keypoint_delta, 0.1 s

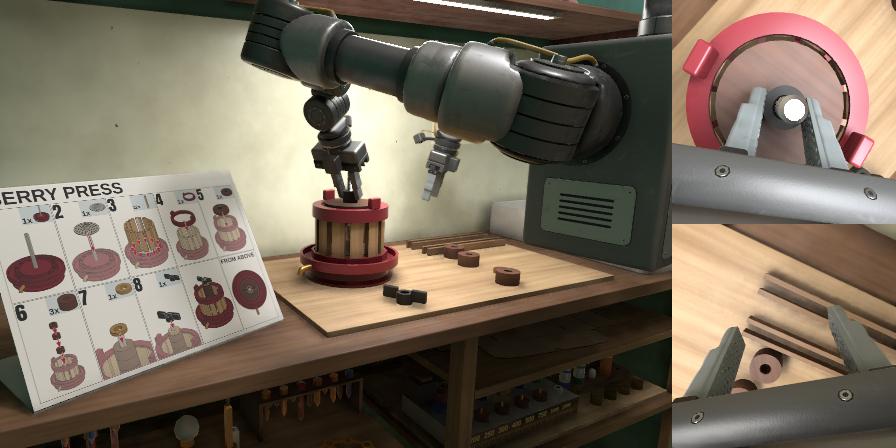R 261 205 1423, -23 97 11, 43 0 90, 72. L 33 166 1162, 25 87 42, 85 1 -53, 31. Base. Camera 1169, 0 20 98, 100 -2 0

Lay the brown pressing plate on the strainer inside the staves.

R500500500 L500543499475499516527500484
